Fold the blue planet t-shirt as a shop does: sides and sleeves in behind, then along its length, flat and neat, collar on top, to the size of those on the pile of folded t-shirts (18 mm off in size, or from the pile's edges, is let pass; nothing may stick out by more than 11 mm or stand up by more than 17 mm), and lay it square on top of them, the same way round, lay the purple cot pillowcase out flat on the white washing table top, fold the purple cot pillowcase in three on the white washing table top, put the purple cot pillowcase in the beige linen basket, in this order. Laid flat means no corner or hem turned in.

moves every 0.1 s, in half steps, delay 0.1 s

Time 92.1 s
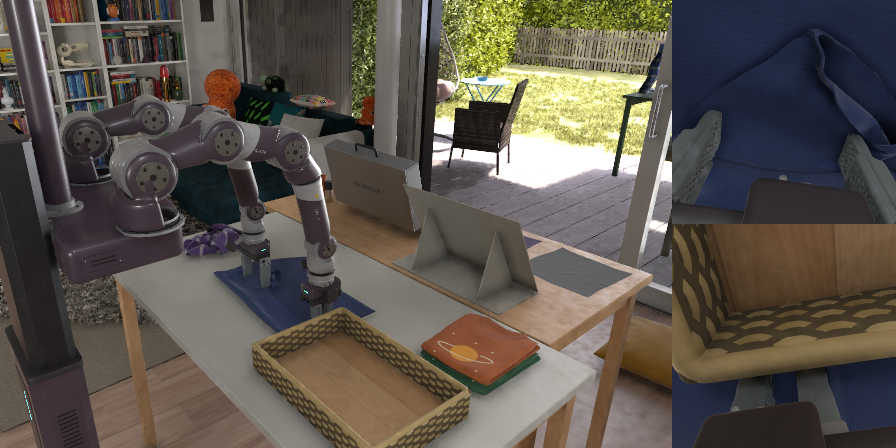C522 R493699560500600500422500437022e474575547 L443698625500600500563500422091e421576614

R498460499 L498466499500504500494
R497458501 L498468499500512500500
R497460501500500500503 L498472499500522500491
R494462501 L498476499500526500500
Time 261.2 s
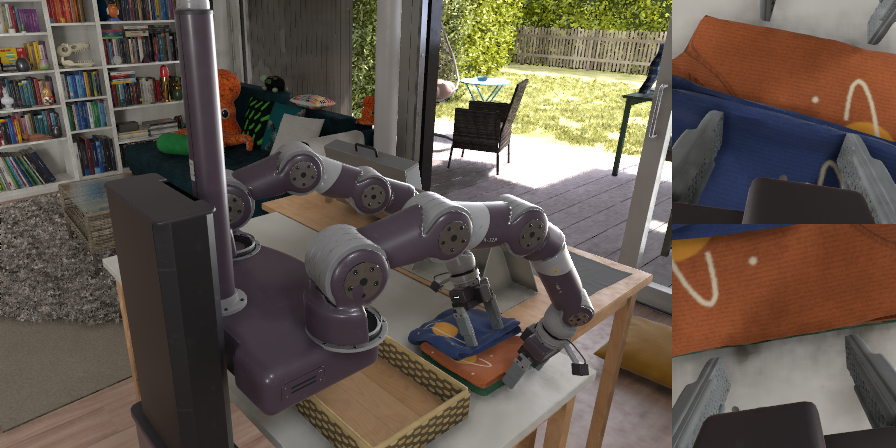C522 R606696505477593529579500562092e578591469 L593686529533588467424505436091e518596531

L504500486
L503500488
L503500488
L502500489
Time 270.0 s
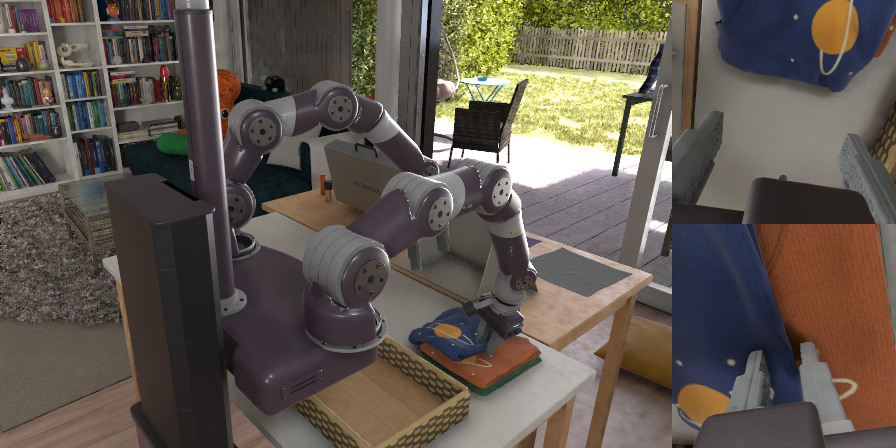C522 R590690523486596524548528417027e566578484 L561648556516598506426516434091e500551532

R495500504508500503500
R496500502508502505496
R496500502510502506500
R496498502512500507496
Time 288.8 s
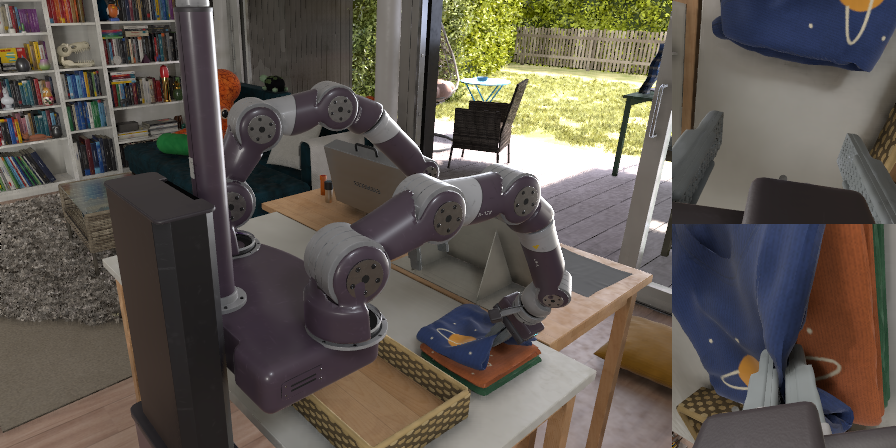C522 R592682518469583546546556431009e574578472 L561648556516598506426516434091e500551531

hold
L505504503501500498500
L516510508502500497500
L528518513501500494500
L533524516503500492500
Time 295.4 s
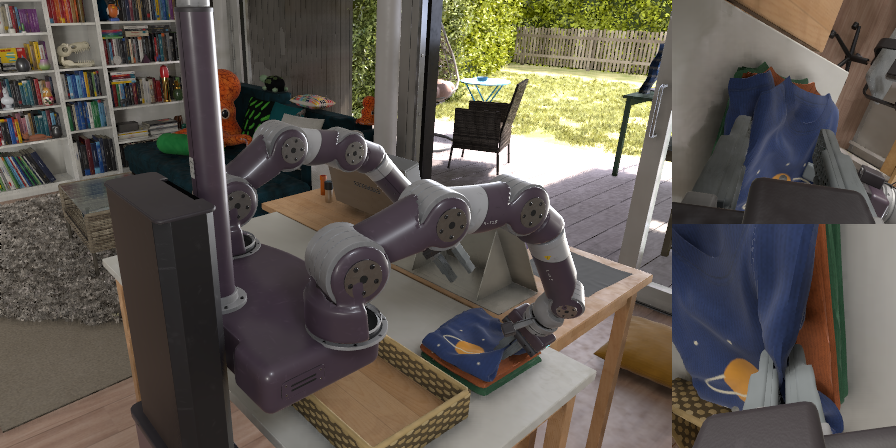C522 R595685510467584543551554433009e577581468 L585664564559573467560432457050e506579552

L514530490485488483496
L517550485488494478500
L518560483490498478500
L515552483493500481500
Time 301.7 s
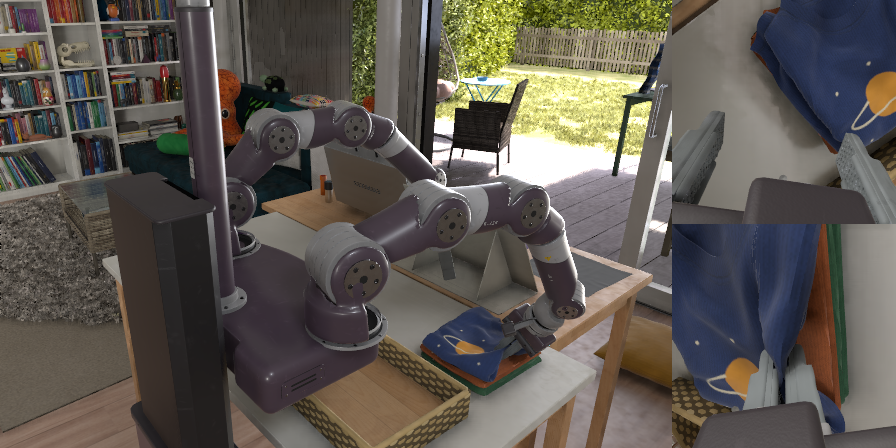C522 R595685510467584543551555434009e577581468 L573657555524596487485491402089e507562539

L493496500516530501500
L493496500516530501500
L492498502516530501500
L492498502516530501500
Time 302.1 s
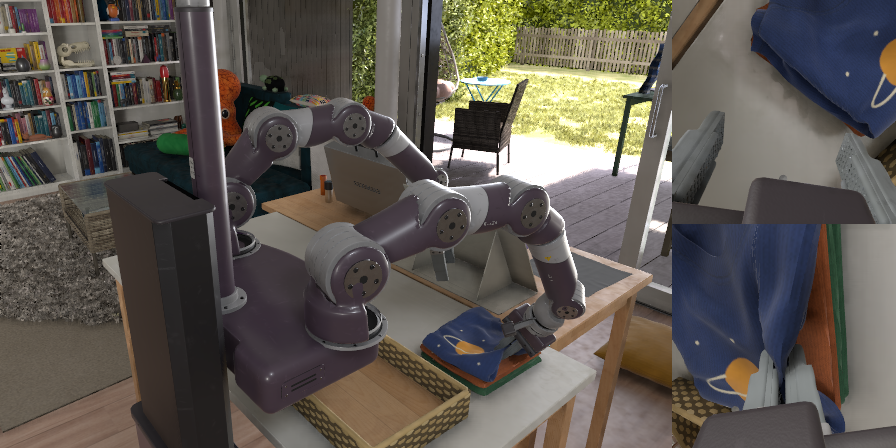C522 R595685510467584543551555434009e577581468 L571656556522597495462503407089e507560537

L492496502517530499503
L493496500517530499500
L494498501516530501500
L495498504516528501500
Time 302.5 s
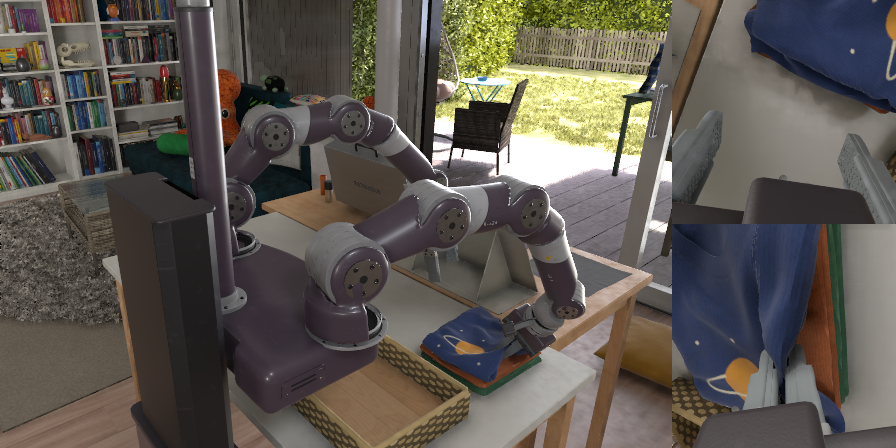C522 R595685510467584543551555434009e577581468 L570656556522598502442515420092e506559534

L495498504514524500500
L496498502510520499500
L496498500507514500500
hold
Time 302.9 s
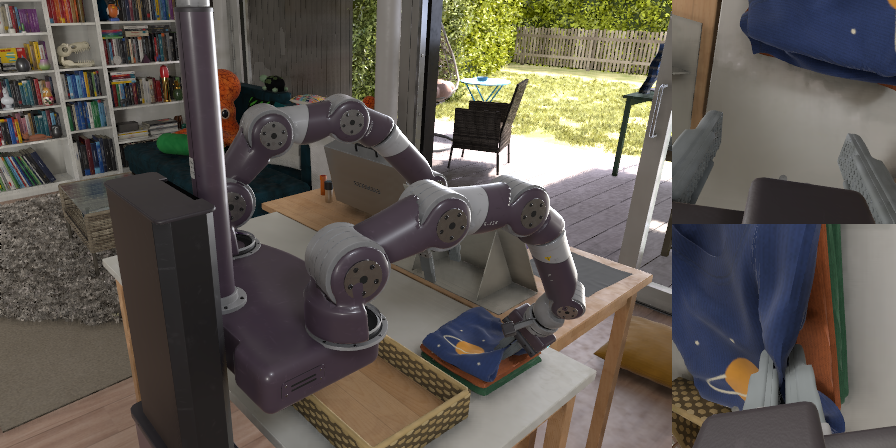C522 R595685510467584543551555434009e577581468 L570656557522597508429522433092e506558533

hold
L497498501500500500500
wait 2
R498504499502500501500
R498508499503500502500
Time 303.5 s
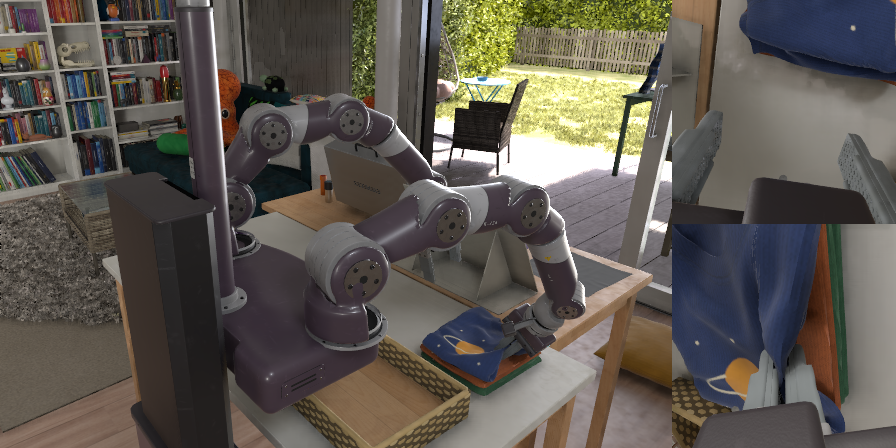C522 R595686510466584543551555434009e577581468 L570656557522597508428522434092e506558533

R498510499503502502500
R496512500503502502500
R496512500504502500500
R498510499504502500500
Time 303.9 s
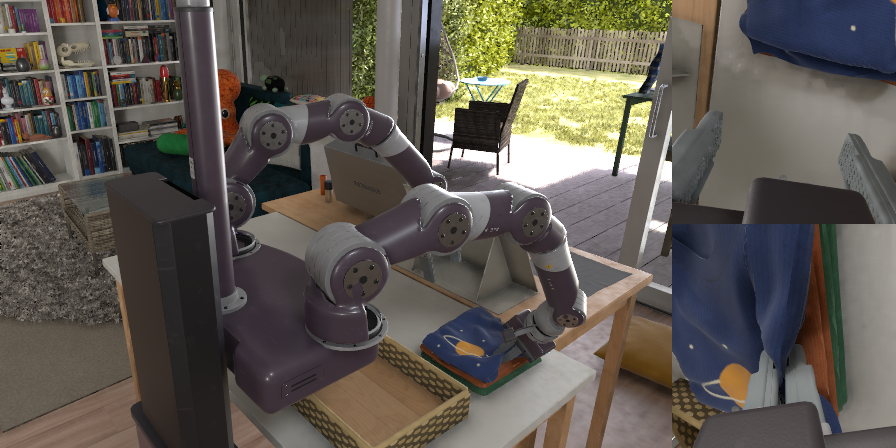C522 R595688510465582546549557435009e578585467 L570656557522597508428522434092e506558533

hold
hold
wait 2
R494500501500500500504
R493500503499500502510
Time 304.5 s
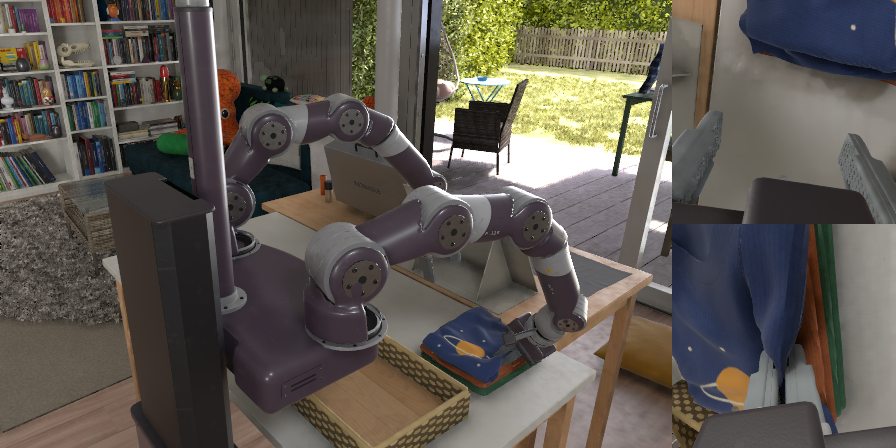C522 R595689510465581547548559435009e578586467 L570656557522597508428522434092e506558533

R492498505
R491498506500502500497
R493496507
R494494506502502501507
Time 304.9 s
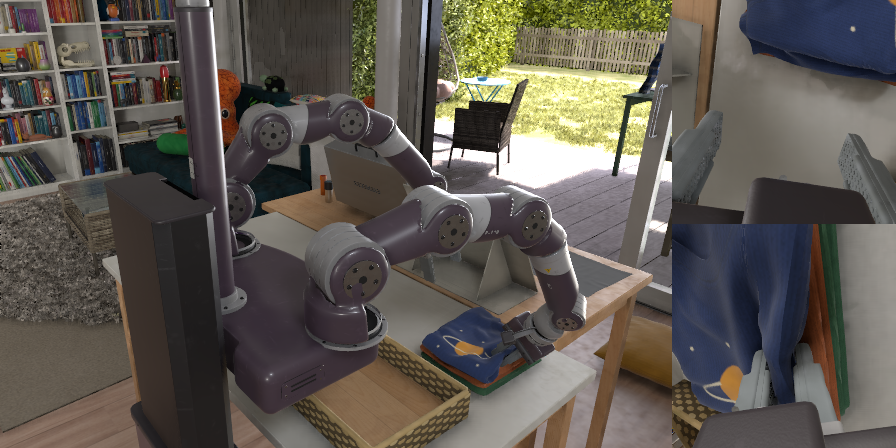C522 R594689511465581548547559435019e578586467 L570656557522597508428522434092e506558533

R495494504
R496494502502502501515
R496494502
R497498501500502500503
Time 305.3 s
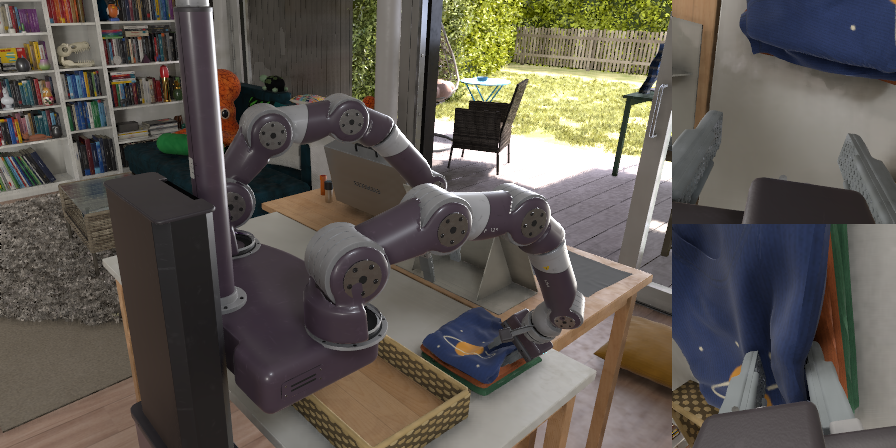C522 R594688512465580549546560435034e578585467 L570656557523597508428522434092e506557533

R499496497500506500500
R505496492500508500500
R511496483498508499500
R517498477498510499500
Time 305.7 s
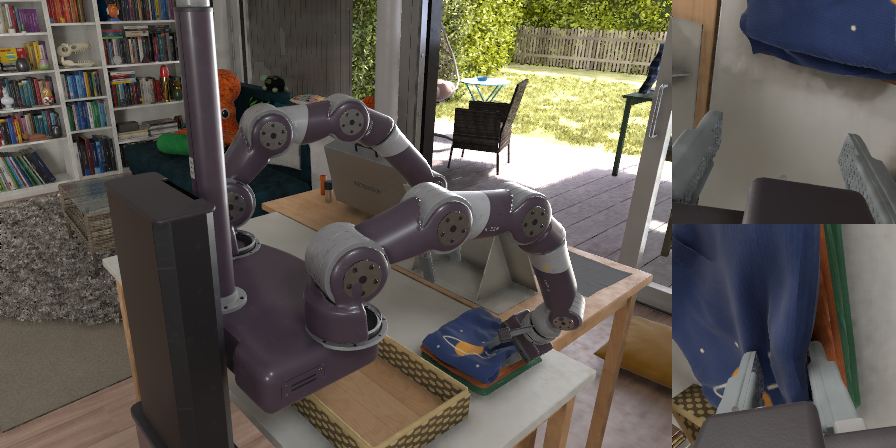C522 R594688511467580550544560433037e578584467 L570656557522597508428522434092e506558533

R520498475499510497500 L498498499
R520496475499510497504
R513494482497510498500
R509490489494508499503
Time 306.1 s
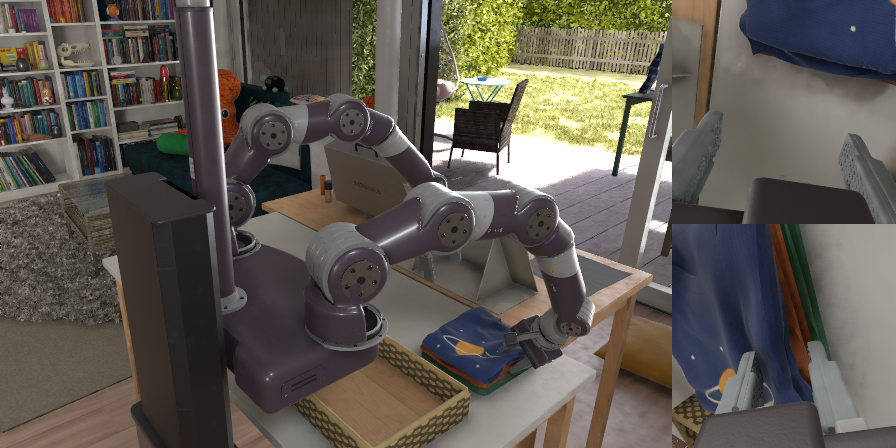C522 R599688506472581552539559429041e579583463 L570656557522597508428522434092e506558533

R507486493492506497500
R509482494492504495503
R508474495492504495500
R507470497490504496500
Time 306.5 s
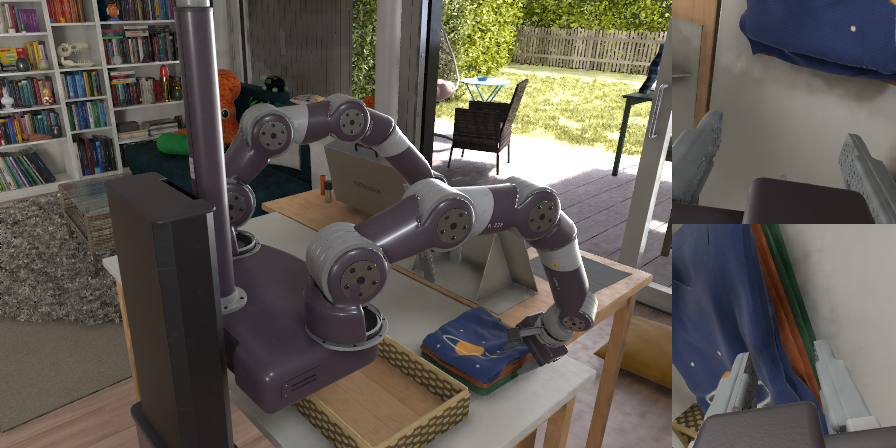C522 R602685504476584549537554425047e579579462 L570656557522597508428522434092e506558533

R506470499492504497500
R504472500493504496503
R503476502495502497500
R500480500497500498500
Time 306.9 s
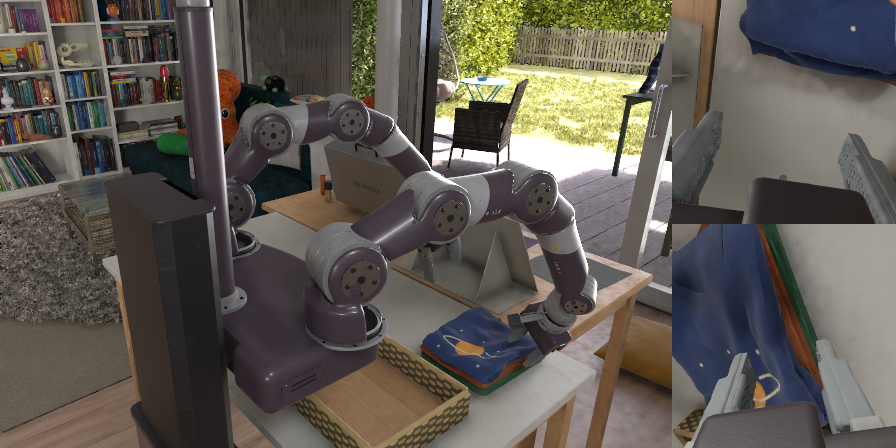C522 R604679504480587544535549420050e577573463 L570656557522597508428522434092e506558533

hold
hold
R497498501
hold
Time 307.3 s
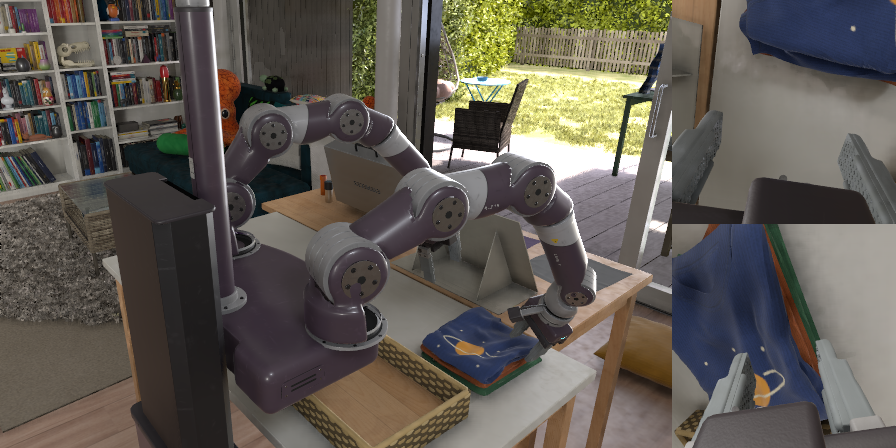C522 R604677504481588543536547419050e576570463 L570656557522597508428522434092e506558533

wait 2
R497494501499496497500
R497490501498490496504 L498496496
R496488502497482493500 L499494494
R496486502499478490503 L500492493
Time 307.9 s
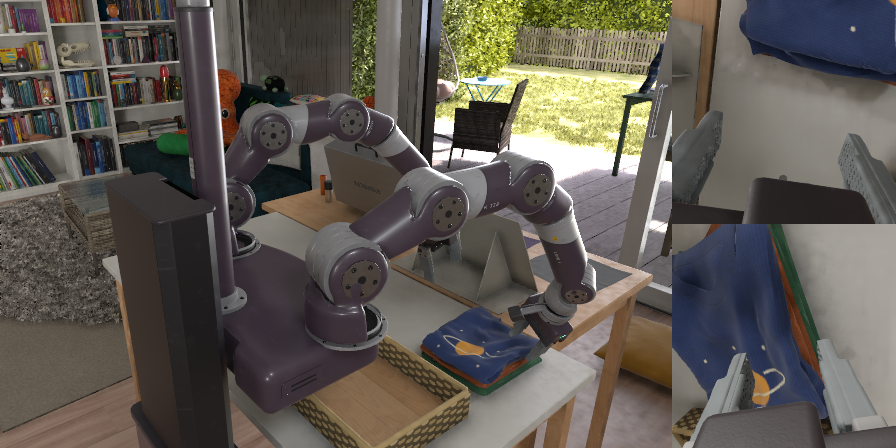C522 R604676504481589542539546420054e576570464 L570656556522597508428522434092e506557532

R494482501497474489500 L500492493
R493480503496470488500 L500492493499500502500
R495478504496470488500 L501492491
R494480501496470488505 L499492490
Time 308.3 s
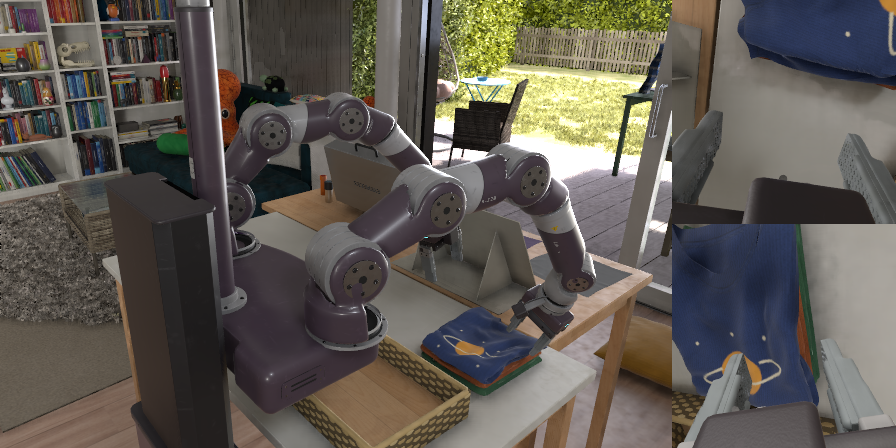C522 R603673504481591536558540429057e574567465 L570654555522597508428522434092e506557531

R494480501497470486500 L499492490
R495480504497470486503 L499492490499500502500
R495480504496470488500 L501490491
R496478502497470489503 L501492491
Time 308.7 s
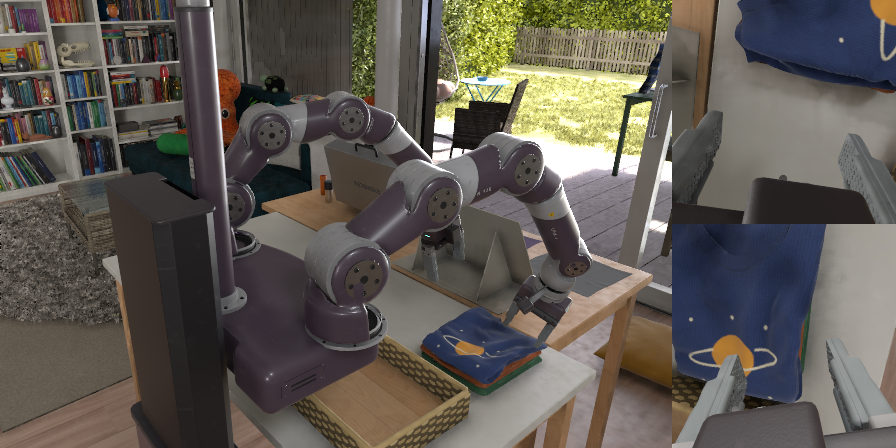C522 R603669505482594530577532444065e571563467 L571653553521597508428521434092e506556530

R496480502497468489500 L498492492
R496480502496470488503 L498492492499500502500
R496478502497470486500 L501492491
R495480504497470486503 L501492491
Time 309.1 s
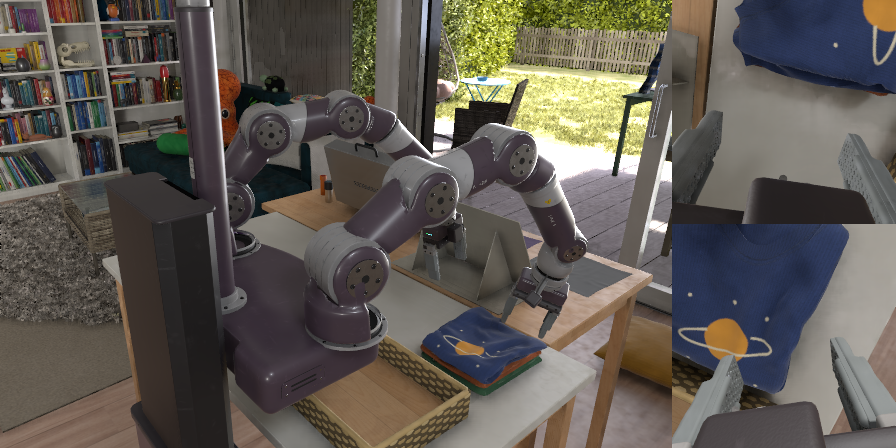C522 R603664505485596524590523464071e569559469 L571652551520598507428520434092e506555529

R498480503496470488500 L499490490
R498480503496470488503 L499490490497500501500
R498478503497470486500 L501492491
R496478502497470486500 L501492491
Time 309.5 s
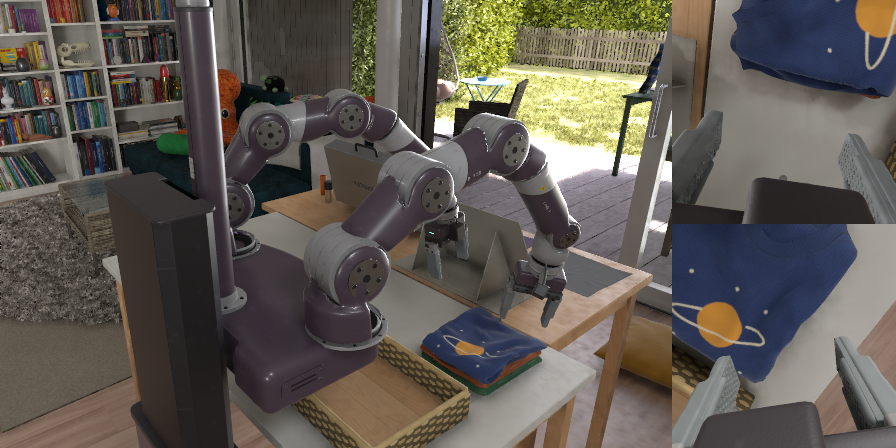C522 R602660506489598518598513486077e566555471 L572650549520598506427519434092e506555528

R496478502497470489500 L501492491
R495480504497470489505 L499492490499500502500
R497480505496470488500 L499492490
R498480503496470488503 L501492491
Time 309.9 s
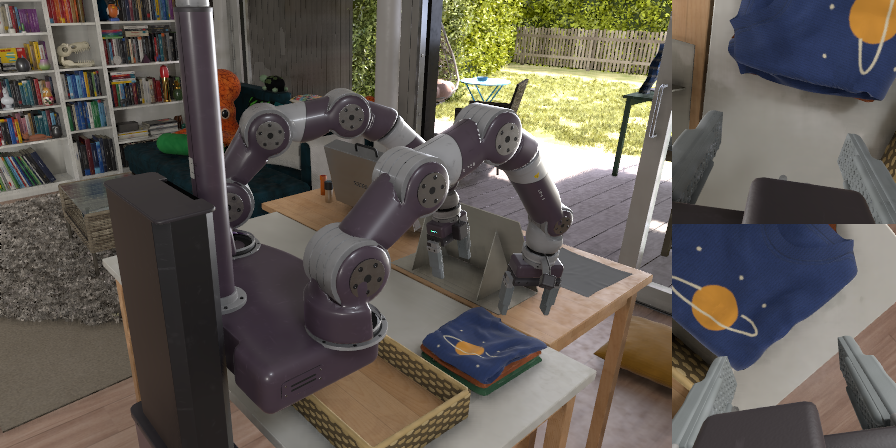C522 R602656507495599515600504509082e562551472 L573649547519598506427518434092e506554527

R498478503497470486500 L501492491
R497478505497470486503 L499492490499500502500
R498478503496470488500 L499490490
R498480503496470488503 L500492493
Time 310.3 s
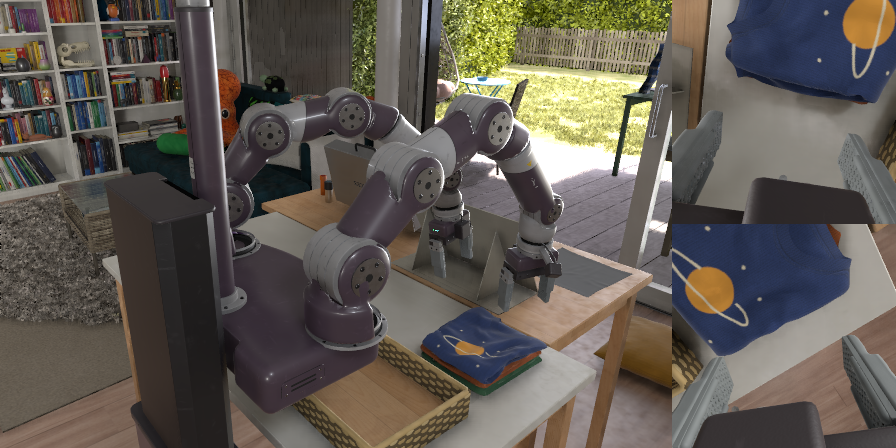C522 R602652508502599512595494532088e559547472 L573647545518598505427517434092e507554526

R497480505499470487500 L500492493
R497478505499472487500 L501492491
R498480503496474488500 L499492490499502502500
R498482503496476491503 L498492492
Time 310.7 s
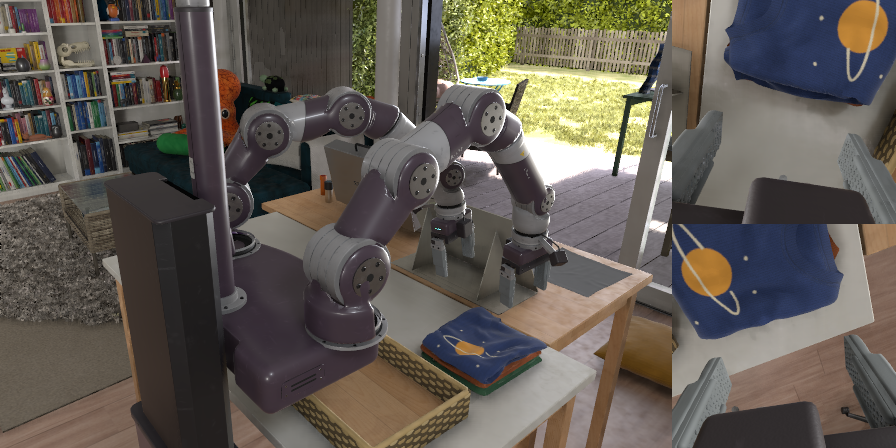C522 R602647509510599511582486555091e555543472 L574646542518598505427516434092e507553525

R498486503498482492500 L499494494
R496490502499486494500 L500496496
R497494501
hold
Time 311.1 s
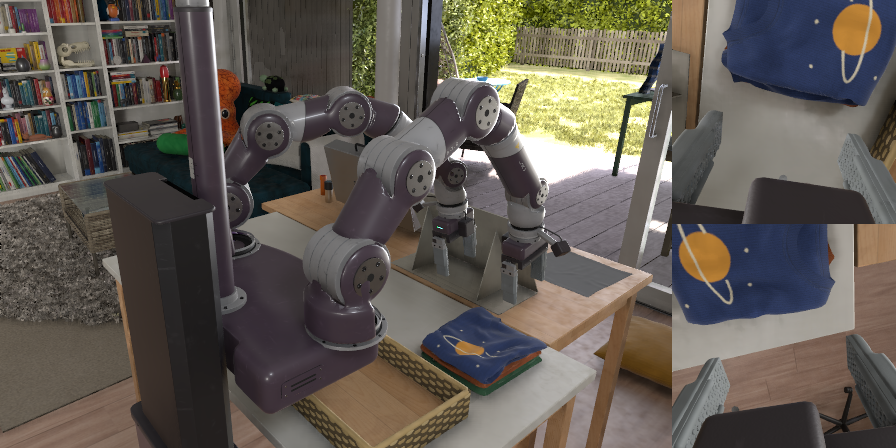C522 R602645509513599511574483565094e553542472 L574645541517598505426516434092e507553525

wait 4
L496498500
hold
hold
R496506507502500501500 L493500507
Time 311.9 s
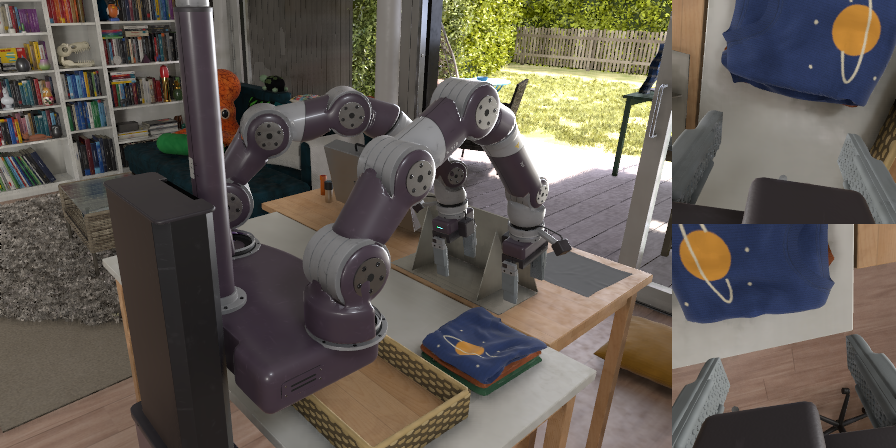C522 R602645509513599511574483565094e553542472 L574645541517598504426516434092e507553525

R496518518502500504493 L489502514
R494530529504502509500 L486506519501500498500
R492536535506502513495 L484510525502498497500
R492544540508502514500 L484510530
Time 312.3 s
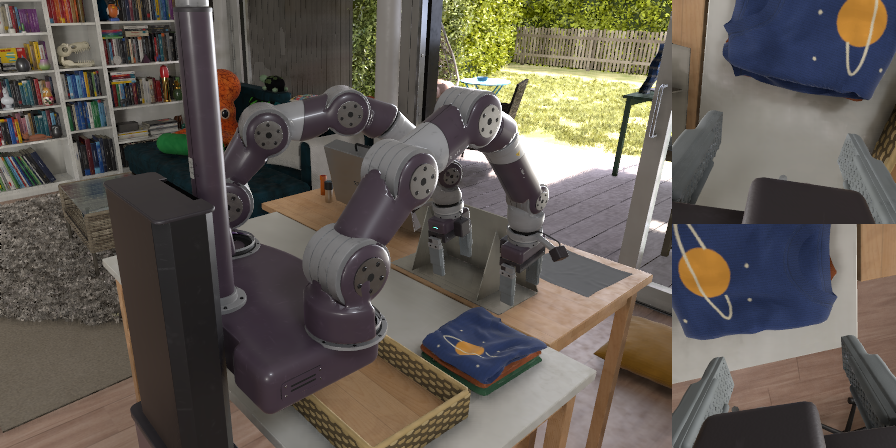C522 R602650514508599512575486564081e555546475 L572646545518598505427517434092e506552526

R491550541509504515494 L483510527502500497500
R489554540509504515500 L484512525
R486554538509502515495 L487510525502500497500
R485554535508502514500 L489512521
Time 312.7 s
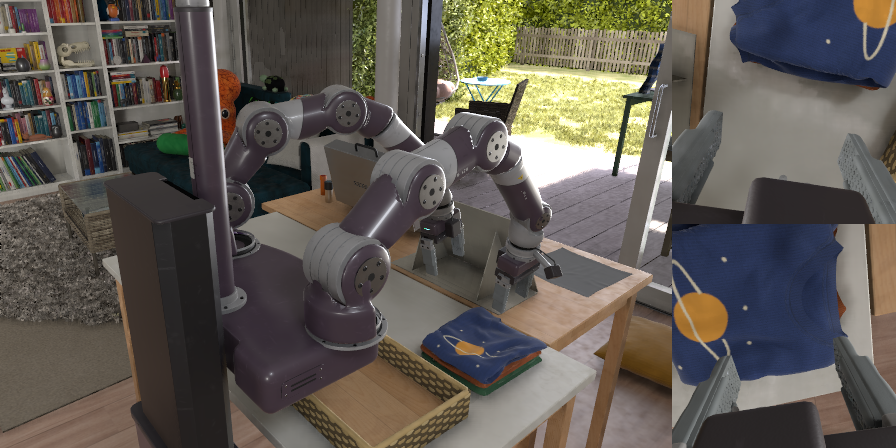C522 R600661523497598518578491562070e561557480 L569649551520598506427519434092e504553529

R484556533508502514500 L491512518504500498500
R485558531 L492512516
R486558529 L494512513501500498500
R487554525 L495512511501500498500
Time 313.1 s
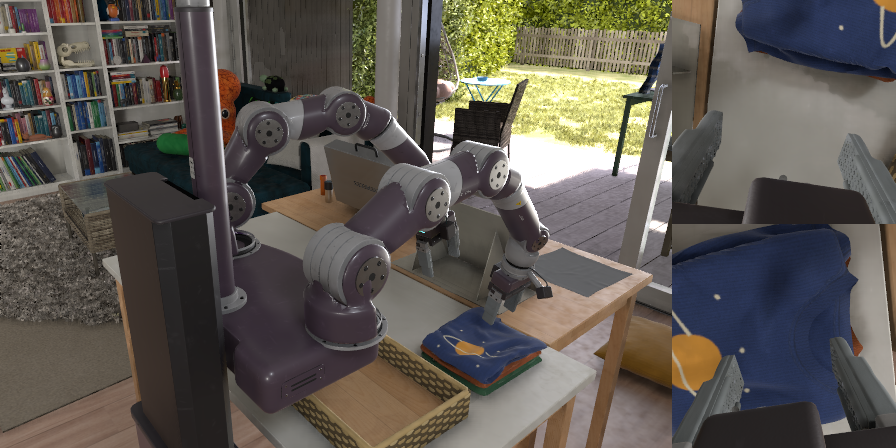C522 R597675531489597521579496561070e564571484 L568652555521597508428521434092e504554531

R487548520 L497510508
R489538514 L498506503501500498500
R493526507 L498504503
R495512504
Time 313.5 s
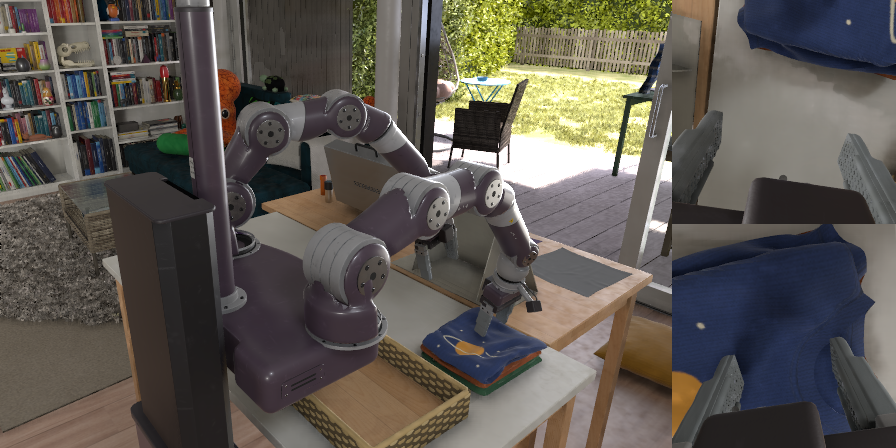C522 R595685535489597522579495561070e564580488 L568654557522597508428522435092e504555532

hold
hold
hold
R498500499
R498502499
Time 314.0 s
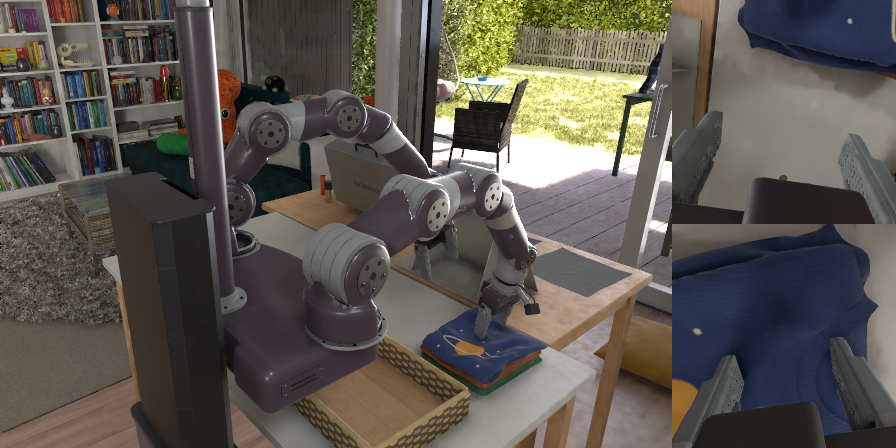C522 R595686535489597522579495561070e564582489 L568655557522597508428522435092e504556533

R498502499
hold
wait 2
R497500498
R498504499
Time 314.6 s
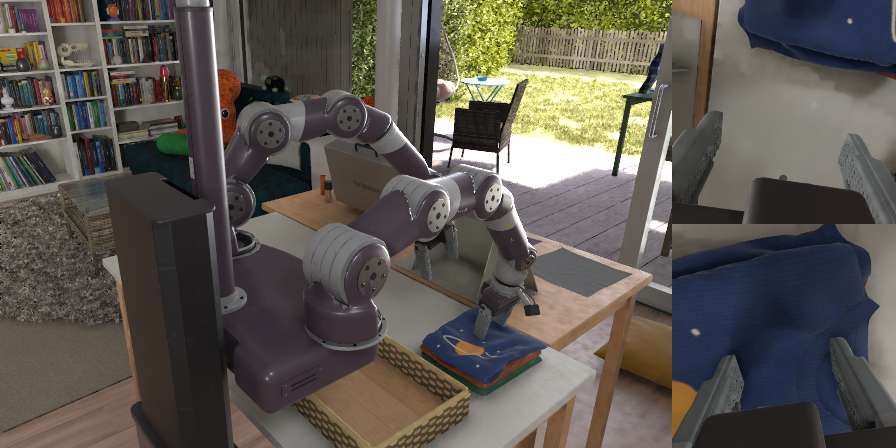C522 R595686535489597522579495561070e564583489 L568655557522597508428522435092e504556533

R498502499
hold
hold
hold
R498502499
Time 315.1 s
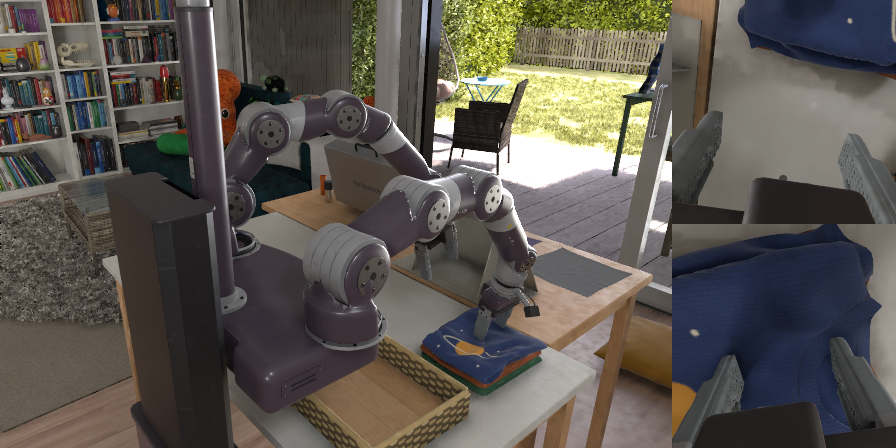C522 R595687535489597522579495561070e564583489 L568655557522597508428522435092e505556533

R498504499
hold
hold
R498502499
R498504499
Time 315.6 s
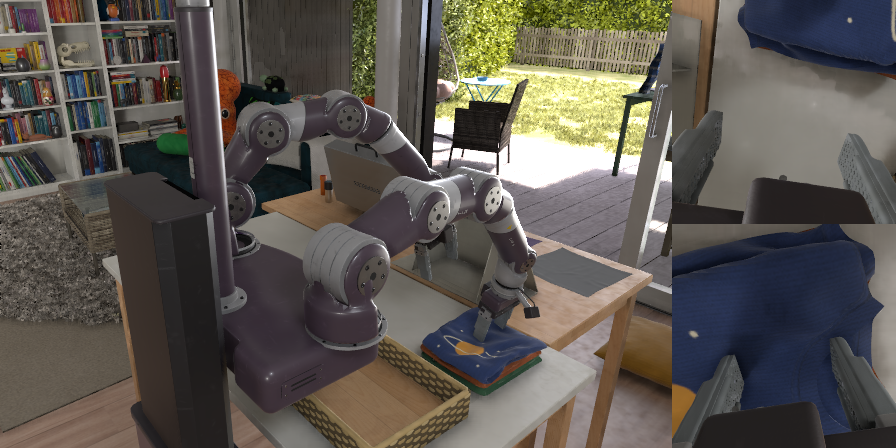C522 R595688535489597522579495561070e564584489 L568655557522597508428522435092e505556533

hold
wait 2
R496500500
R494500501
R493500503500498500500
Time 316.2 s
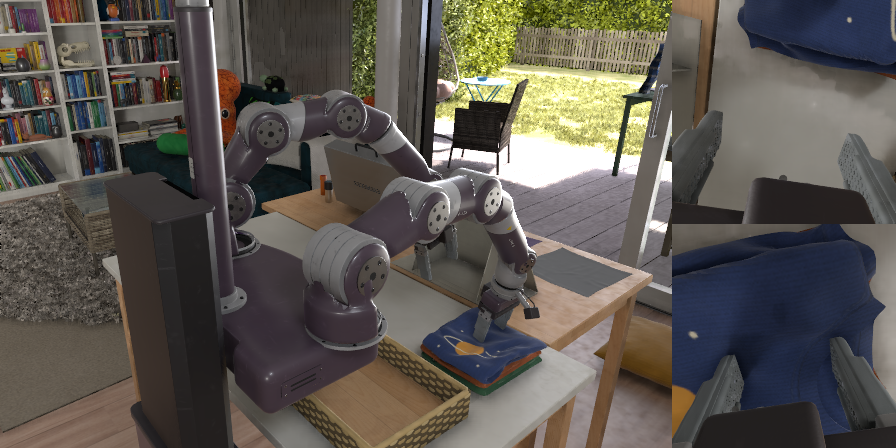C522 R595688535489597522579495561070e564584489 L568655557522597508428522435092e505556533

R492500505500496500500
R491500506
R491500506503496499500
R492500505
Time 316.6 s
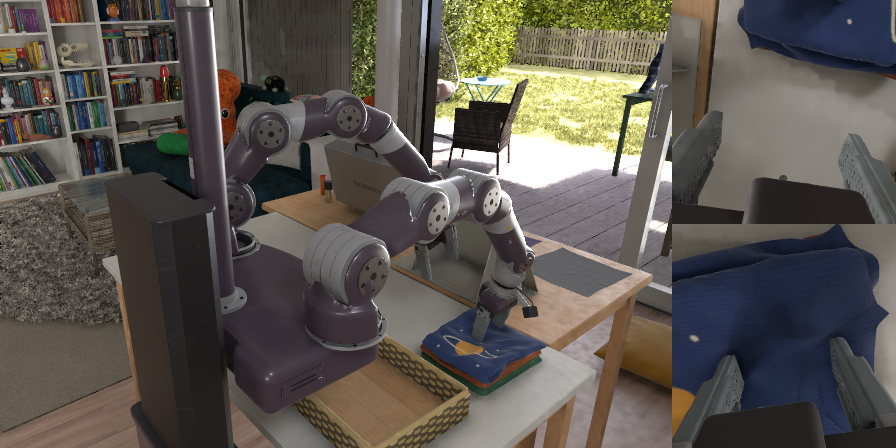C522 R594688536489597521578495563070e563585489 L568655557522597508428522435092e505556533

R492500505500498500500
R492500505500498500500
R495500504
hold
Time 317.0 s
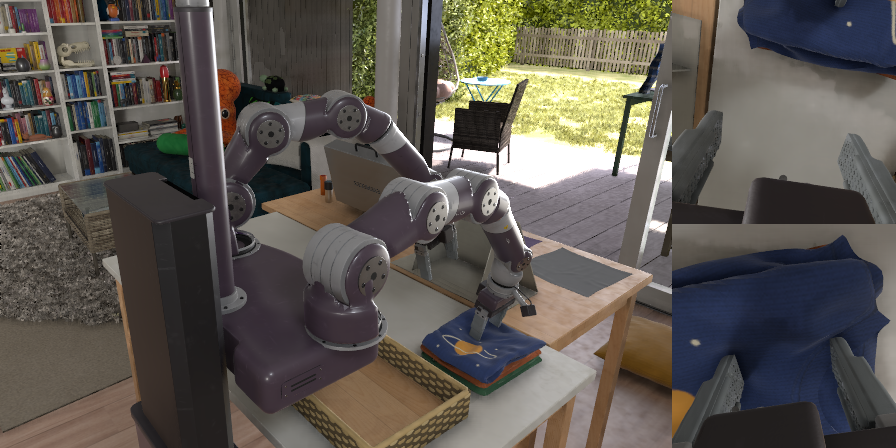C522 R593688537488597521576495565070e563585490 L568655557522597508428522435092e505556533

hold
hold
R497498501 L498500499501500498497
R497484501 L501504503502500497500
R497468501 L506508506503498492495
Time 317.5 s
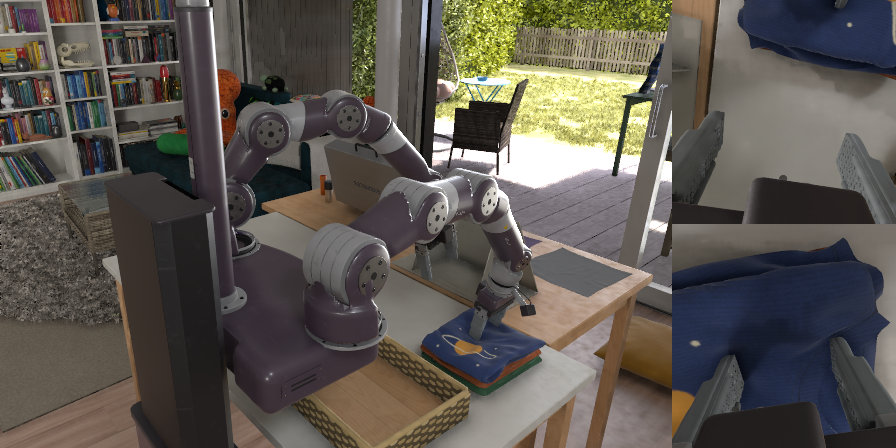C522 R593688538488597521576495565070e563585490 L568655557523597509428523435089e504556532

R498458499 L507510507501496491500
R498458499499500497503 L507510507498490492497
R499468497 L507510507490482494500
R499476497498500496500 L507508504482476498500
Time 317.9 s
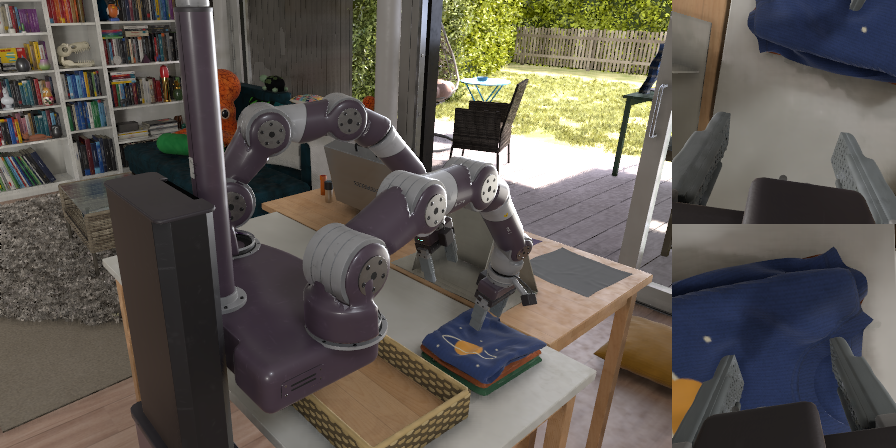C522 R593680538489597522576494565073e561577489 L570658559528596509433526430081e505558534

R502478497498500496500 L505508503479474499500
R501480494498500496500 L505506503479472499496
R500482493498500496500 L505504503479472499500
R499486490498500496504 L504504500479472499500
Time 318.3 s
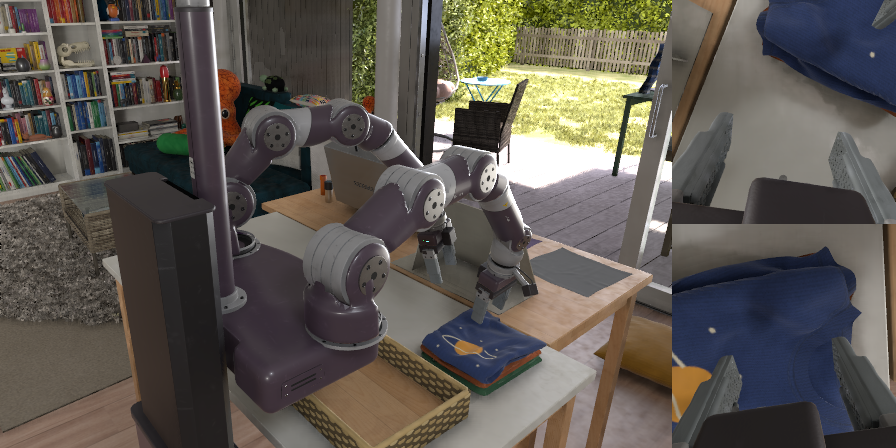C522 R593676537492598520576493565073e560572489 L572660560527596500450514415077e507562538

R502486489498500496500 L504504500479472499500
R502488489498500496503 L505502503479472499495
R502488489499500494500 L505502503479472499500
R503490488498500496500 L504502500479474499500
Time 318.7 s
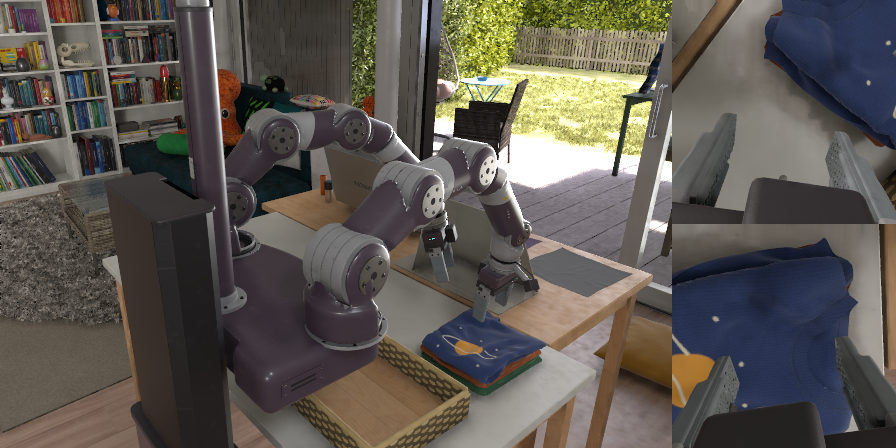C522 R594673535495598519576492565078e560570488 L573661560528596492467502406072e507564540

R504490486498500496500 L504500500479474499500
R504490486499500494504 L506498501479472499496
R503492483498500496500 L504500500479472499500
R503494483498500496500 L504500500480472497500
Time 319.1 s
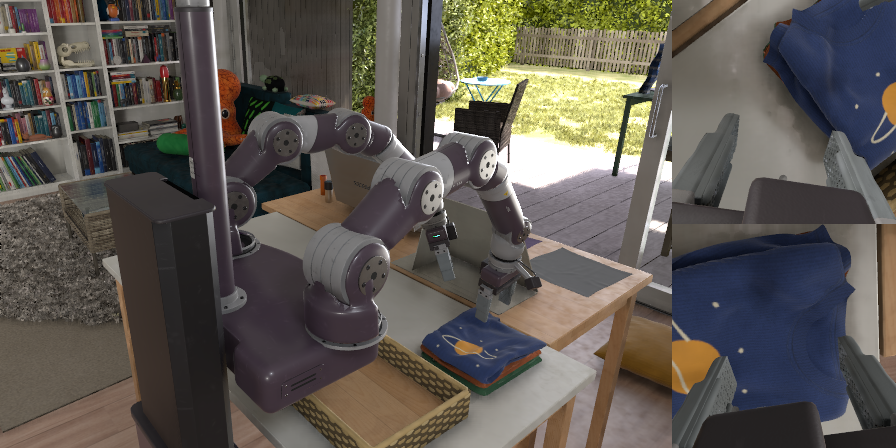C522 R595672532498598518575489565082e559567487 L575661561531593483487486402068e507567544

R504494482498500496500 L504498500479472499500
R506494483498500496503 L504498500479474499495
R506492483499500494500 L504500500481474500500
R506492480497500493500 L506500499481472500500
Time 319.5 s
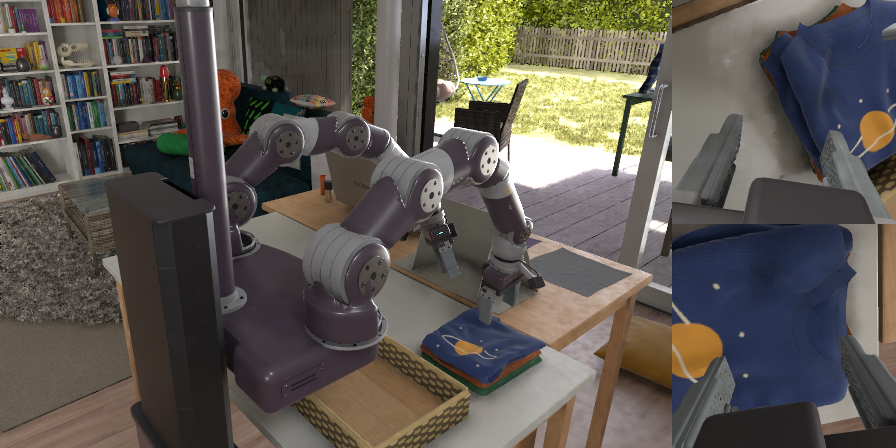C522 R596671529501599516575488565085e559565486 L576661561536590475508471405063e507569547

R507492478 L506500499479472499500
R507492478498500496503 L503500499479472499496
R508492479498500496500 L504500500479472499500
R508492479498500496500 L506500499479472499500
